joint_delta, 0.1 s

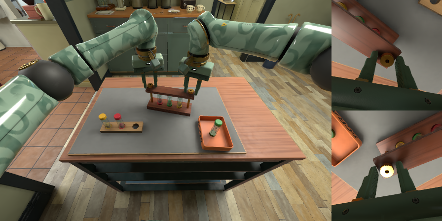R joints 116 13 -101 68 -109 104 42, 609 -66 916, 0 0 -100, 36 93 0, 34. L joints 101 14 -74 63 125 -128 -72, 635 107 916, 0 0 -100, -26 96 0, 33. Torso joints 203. Camera 207 6 1233, 67 5 -74, 8 -100 0

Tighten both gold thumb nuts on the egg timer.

R512500481505523482219500 L529507443500521548764500
